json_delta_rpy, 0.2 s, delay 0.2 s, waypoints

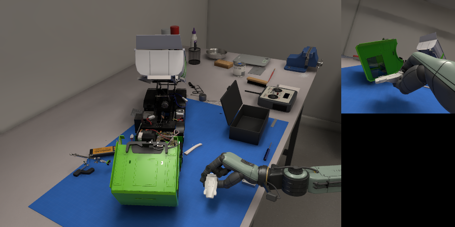R 662 -220 56, 74 -26 -63, 34 -65 67, 0, tips 23 49 146, 22 64 148, 8 55 75, -14 51 67. Camera 939 462 720, -21 -84 -49, -97 25 -2

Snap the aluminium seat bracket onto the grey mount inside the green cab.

{"arm": {"position": {"x": -0.2, "y": -0.5, "z": -1.2}, "thumb": {"thumb_x": 2.6, "thumb_y": 15.6, "thumb_z": -5.6}, "index": {"index_x": 3.0, "index_y": -18.1, "index_z": -8.0}, "middle": {"middle_x": 0.2, "middle_y": -0.1, "middle_z": 1.4}, "ring": {"ring_x": 0.0, "ring_y": -0.4, "ring_z": 0.7}}}
